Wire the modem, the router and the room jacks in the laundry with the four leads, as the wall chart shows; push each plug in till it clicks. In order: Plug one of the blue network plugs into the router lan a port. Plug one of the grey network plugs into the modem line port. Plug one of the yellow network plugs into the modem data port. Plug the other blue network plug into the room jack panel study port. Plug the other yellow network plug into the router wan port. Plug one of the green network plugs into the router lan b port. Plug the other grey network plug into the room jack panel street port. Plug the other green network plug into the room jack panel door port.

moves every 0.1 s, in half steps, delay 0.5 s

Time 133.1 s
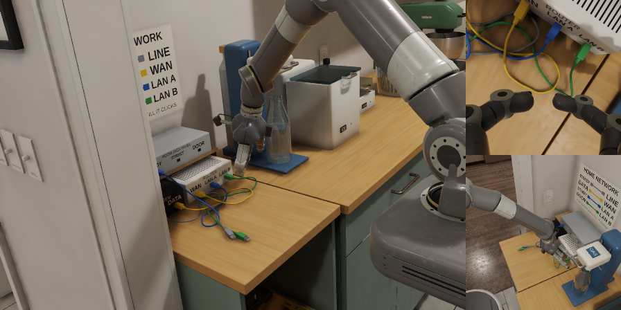C523 R488644560478597510514493599023t500476658i530624657m500522660r470622659e550517490

R499496469497464501500
R497496468499462502500
R499496469499462502500
R498496471500466500500
R499498482500480500500
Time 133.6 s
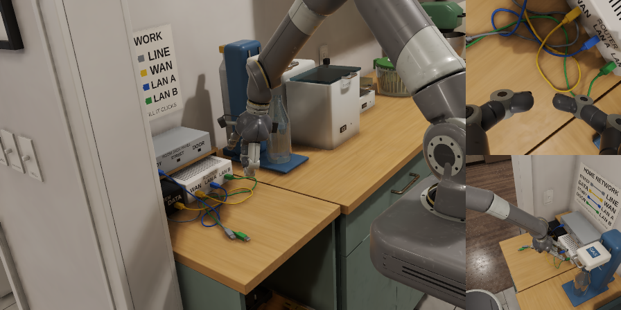C523 R490641550474597501478494597023t500476658i530625657m500522660r470622659e557513490

hold
hold
hold
R499498488498484499500
R497498472499468502500
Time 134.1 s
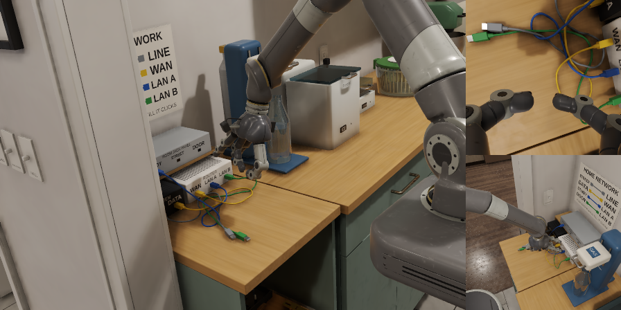C523 R490640542474596493450493586023t500476658i530625657m500522660r470622659e561512490

R497498468499462502500
R497496468499462502500
R497496468497464501500
R499496469497464501500
R497496468500462500500
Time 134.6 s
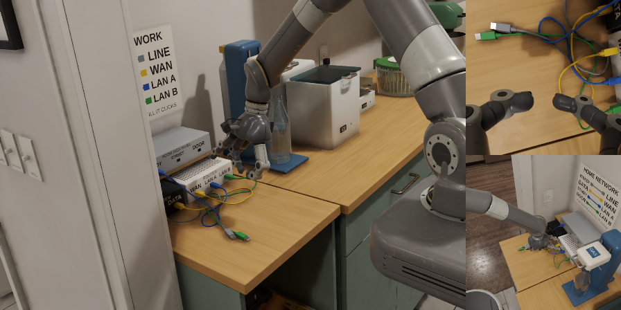C523 R489640539475596489440493579023t500476658i530625657m500522660r470622659e562513491

R497498468500462500500
R497500468497464501500
R495502472497464501500
R494506473498462499500
R492508473498462499500
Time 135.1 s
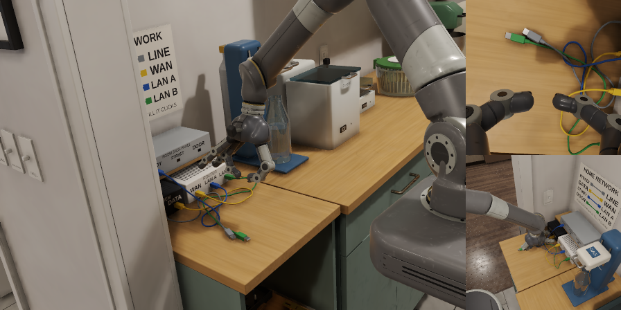C523 R489639530479596481415493552023t500476658i530625657m500522660r470622659e563513492

R491514476497464501500
R490518478497464501500
R492522479498464499500
R489524480498462499500
R489524480499462502500
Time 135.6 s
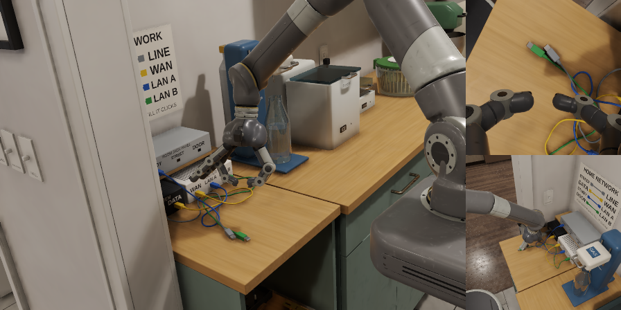C523 R487640522488596473402493519023t500476658i530625657m500522660r470622659e561515494

R489524480500464500500
R489524480498464499500
R490526478498464499500
R489526480500464500500
R491524481500462500500
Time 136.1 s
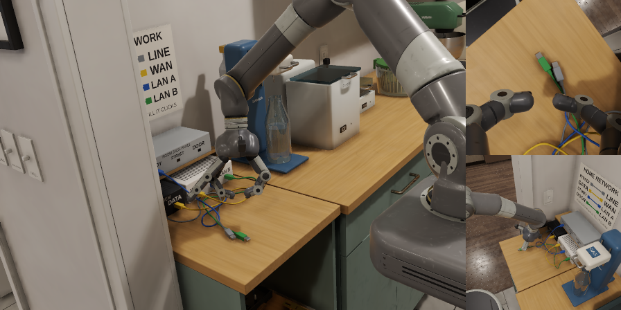C523 R485646516498595469402492483023t500476658i530625657m500522660r470622659e556522498

R490524478498462499500
R489522480498466499500
R494514489500480500500
R500504496500494500500
hold
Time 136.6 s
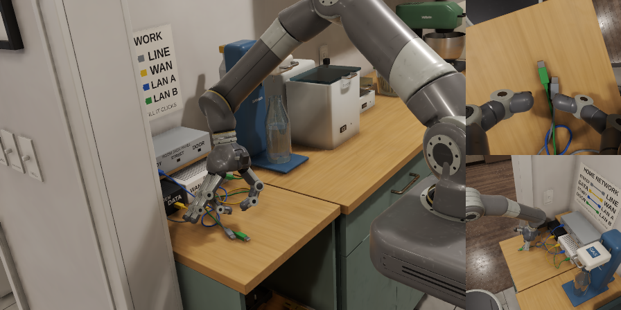C523 R482653510509595469414492449023t500476658i530625657m500522660r470622659e549528500

hold
R513516486502498501500
R525532474503496503500
R521540477503496503500
R513538486
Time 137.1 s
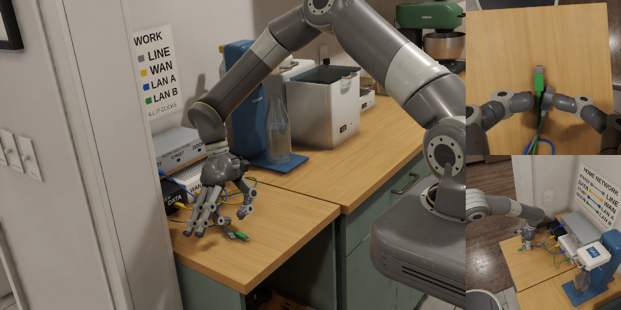C523 R481656508515594470424491436023t500476658i530625657m500522660r470622659e545531500

R505532493502498501500
R503524499
hold
R500504500
Rt500499501
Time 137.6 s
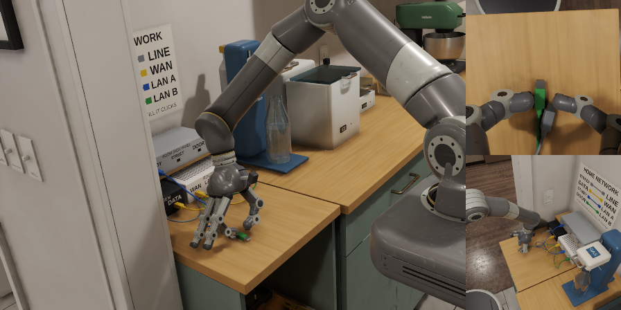C523 R485664503514595472425491434023t500476658i530625657m500522660r470622659e545532501

Rt500503501m500495500r500503497
Rt500504501
Rm500495500
Rt500503501m500494500r500503497
R498502499t500503501m500495500
Rt500498500m500499499
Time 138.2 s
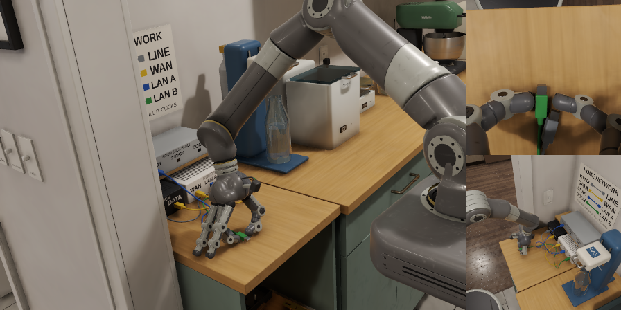C523 R486667503514595473426492433022t500477657i530625657m500522660r470622659e545533501

Rt500500499i500497502m500496497r500502498
Rt500502498i500493506m500493495r500499501
R502502501t500504498i500493506m500491495r500495504
R514498508500496500500i500492506r500493506e514500508
R528494517500492500500t500505499i500492506r500492506
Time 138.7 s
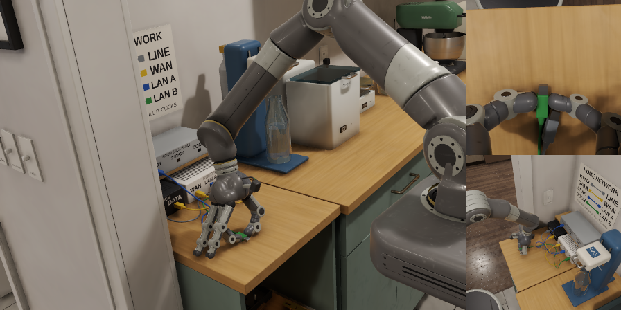C523 R486667503514595473426492433012t500481658i530625657m500515661r470621661e545533501

R544492524500486500500i500492506m500493497r500492506
R555494529500482500500i500492505m500492497r500494504
R555500529498482499500t500505498i500492505
R548504526498484499500t500506498i500492505m500491496r500498501
R538504519501488498500i500492505r500496502
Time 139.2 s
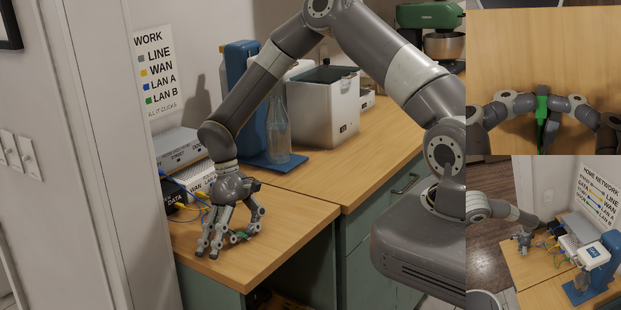C523 R488667504514595473427492432010t500480656i530616664m500514659r470616664e547532503

R528504515501492498500t500504498i500495503m500493497
R516504507501496498500t500501499i500501499m500497499r500498501
Rt500499500i500505497m500501500r500499501
Rt500497500m500502500
Rt500496500m500503500r500498501
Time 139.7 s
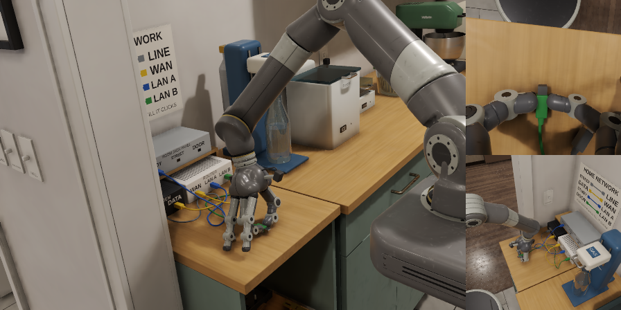C523 R501666511517595474439490422010t500481657i530605671m500514660r470610668e554530505

Rt500495500m500504499r500498501
Rt500495500i500509494m500506499r500505496
Rt500498501i500514490r500507495
Ri500515489m500503500r500510492
Rt500501501i500511492r500511491
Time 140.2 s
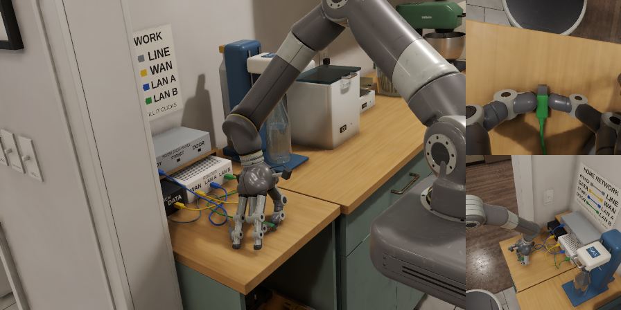C523 R504666513518595475441490420014t500479657i530606671m500516661r470612668e556530505

Ri500506495r500507494
Ri500503497
hold
Ri500502499
hold
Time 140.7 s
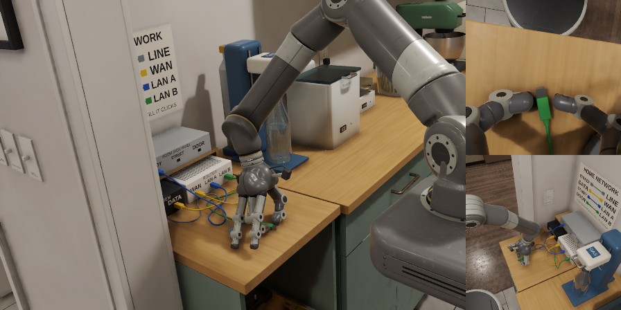C523 R504666513519595475441491420024t500475658i530619661m500522660r470619662e555530505

R500496500
R500478500500506500500
R500456500500514500500
R494438499500522500500
R484434502498530499500
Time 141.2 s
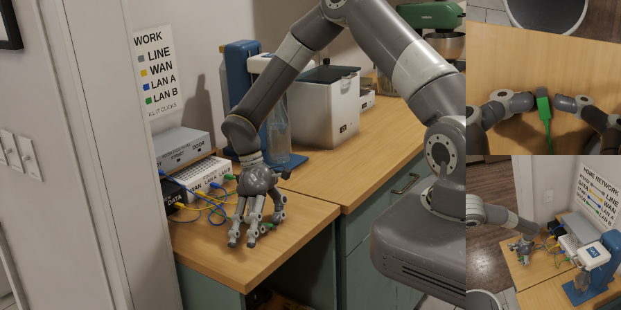C523 R504666513519595476441491420023t500476658i530625657m500522660r470625657e555530505

R467456501498534499500
R452484499498536499500
R443504496498538499500
R438510497498538499500
R438512497498538499500
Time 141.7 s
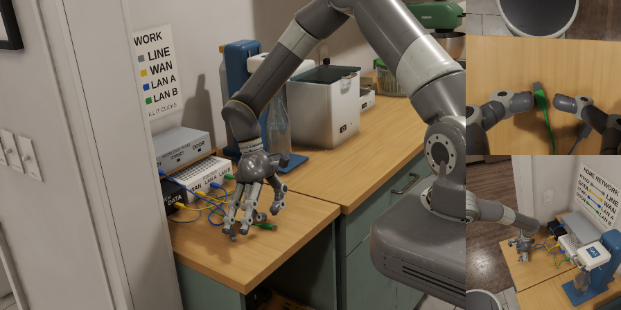C523 R502654513515595473428491431023t500476658i530625657m500522660r470625657e559522500

R438512497498536499500
R440512497499536502500
R444510497499534502500
R466506498499522502500
hold
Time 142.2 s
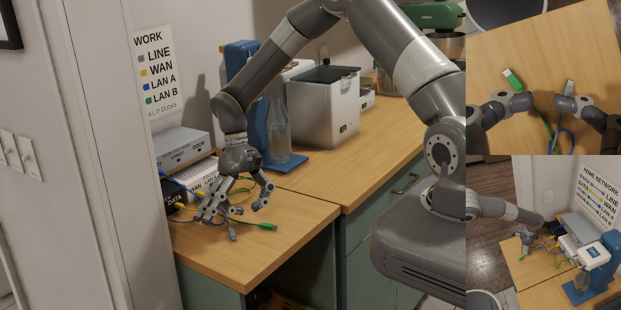C523 R487654512505595468408492461023t500476658i530625657m500522660r470625657e553526501

hold
hold
R508514492509510504500
R514530489517522505500
R515536487515522505500
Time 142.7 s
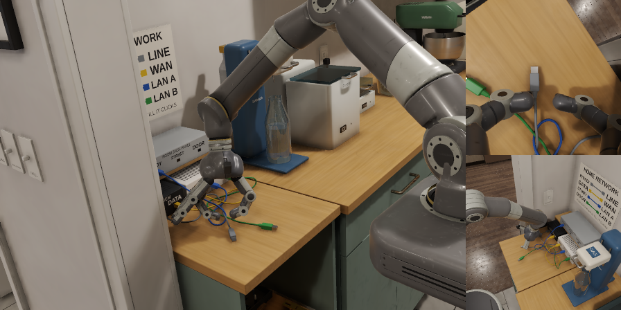C523 R475656511498594467402492484023t500476658i530625657m500522660r470625657e548530501

R510538491511514505500
R503534497507508503500
R503524499
R503512499
R500504500
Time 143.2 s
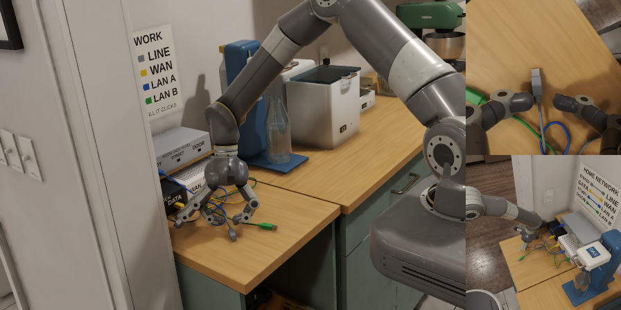C523 R477661510491597476401490495023t500476658i530625657m500522660r470625657e549526499

Rt500503500m500496500
Rt500504500
Rt500504500m500495500
Rt500504500m500495500
Rm500495500
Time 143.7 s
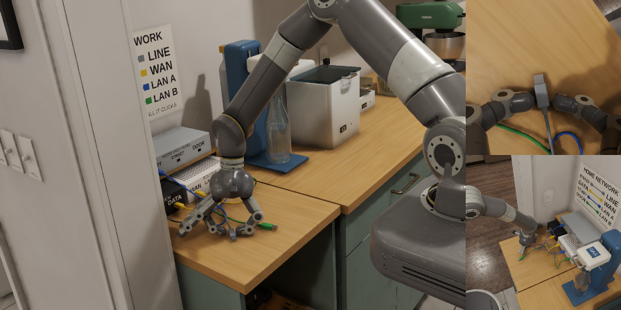C523 R478667509489597479401489498022t500476658i530625657m500522660r470625657e548527499

Rt500498500m500499500
Rt500502498i500497503m500494496r500496503
Rt500507496i500493506m500487492r500493506
Rt500510495i500493506m500483490r500493506
R500492500t500510495i500492506m500486492r500492506
R500484500t500508497i500492506m500489496r500492506
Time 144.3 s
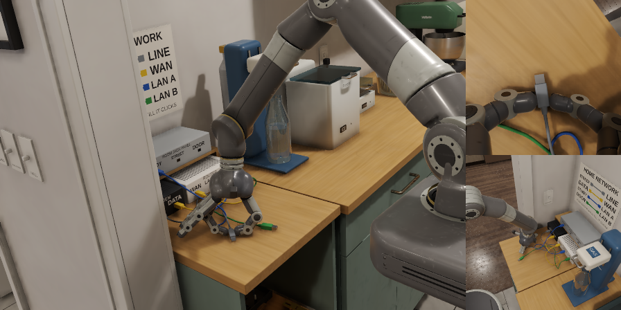C523 R478667509489597479401489498013t500480658i530625657m500516660r470625657e548527499

R500476500t500505498i500492506m500494498r500492506
R502470501i500492505m500494498r500492505
R502464501i500492505r500492505
R500462500i500492505r500492505
R498476499i500492505r500492505
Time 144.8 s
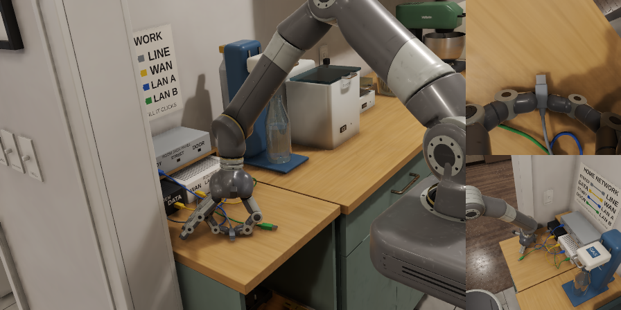C523 R477666509489597479401488498010t500481657i530616664m500514658r470616664e548526498

Ri500493504r500492504
Ri500496502r500495502
hold
Ri500498501r500497501
R506498496500502500500
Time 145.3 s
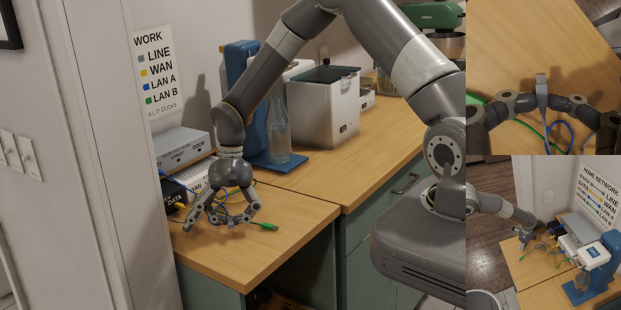C523 R478657509489597479401488498010t500481657i530605672m500514659r470604672e551521495

R527496479500514500500
R549494458498528499500
R560492448498536499500i500499500m500492496
R563492447498536499500t500506497m500490495
R564492445498536499500t500508496i500499500m500489494
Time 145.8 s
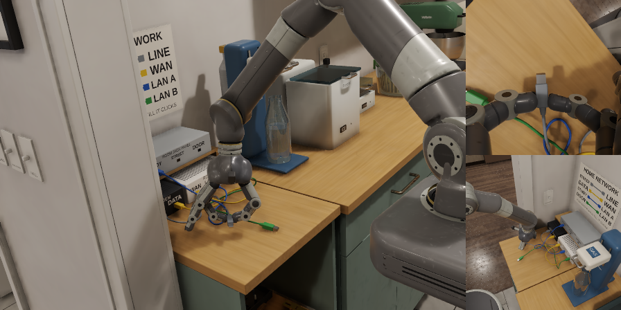C523 R478657509489597479401488498010t500481657i530599675m500514659r470597675e551521495

R563490447496536500500t500509495i500498501m500487493
R559488452496536500500t500510495m500485492
R551488459496536498500t500511494m500484491
R535482474496536498500i500499500
R520476494498536499500t500512494m500483491
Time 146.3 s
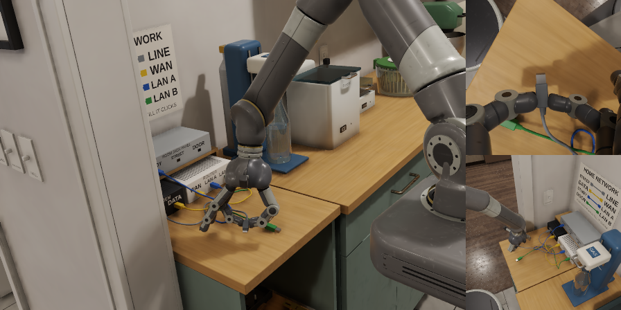C523 R492655497484597482404489526010t500481657i530597676m500514659r470595676e560509485

R503468517497536501500
R488462536497536501500
R476458549496536500500
R469456556497536501500
R466458562498536499500
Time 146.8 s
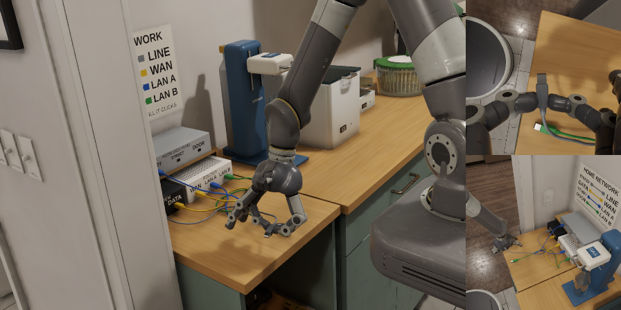C523 R505651487478597487420490559009t500482657i530595677m500514659r470595676e568500474

R464460561498536499500
R462464562499536502500
R460468561499538502500
R459472563499538502500
R456476564501536503500
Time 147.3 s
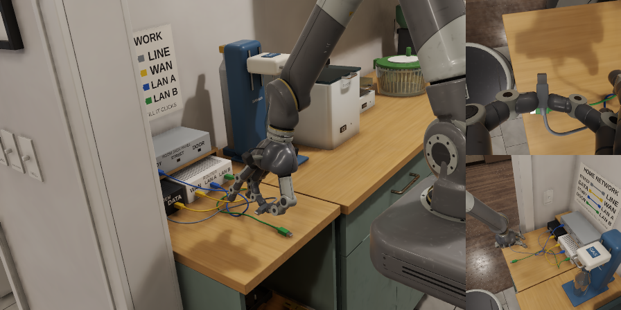C523 R500640499474596493445491583009t500482657i530595676m500514659r470595676e568497468

R456478564501536503500
R456478564501536503500
R456478566501536503500
R456480566501536503500
R456482564501536503500
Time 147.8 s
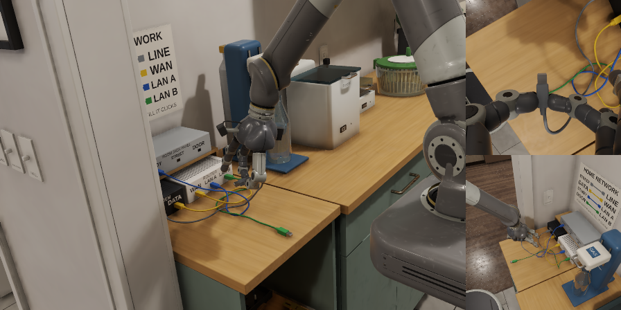C523 R488631517472596501478493597009t500482657i530595676m500514659r470595676e563499468

R455486563501538503500
R455498561502538501500
R458510560502536501500
R459522558501536503500
R462534557503536503500e449546521
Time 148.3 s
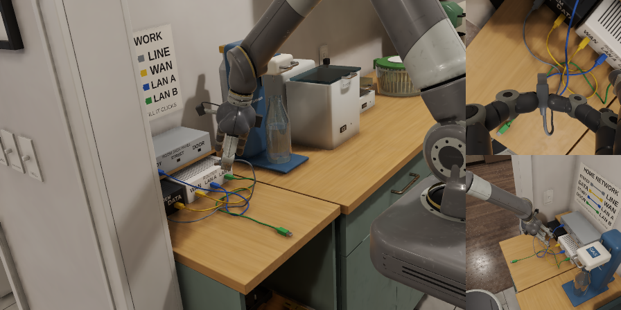C523 R476625535472595510513493599009t500482657i530595676m500514659r470595676e553504471

R460540557503536503500
R457542553503536503500
R455538548504534502500
R460532537504528502500
R476518520504516502500
